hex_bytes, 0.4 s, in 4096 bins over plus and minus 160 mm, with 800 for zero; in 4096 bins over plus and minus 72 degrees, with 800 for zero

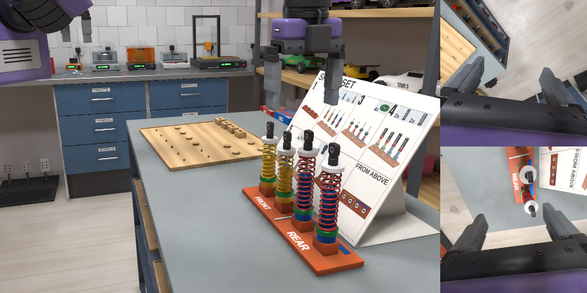R 131 124 618, 1 100 0, 95 -1 30, 94. L -494 67 1402, 0 100 0, -86 0 50, 94. Base. Camera 1220, 0 31 95, 100 0 0

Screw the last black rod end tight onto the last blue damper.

98264F7B5803806800000800800800800800800000800800800
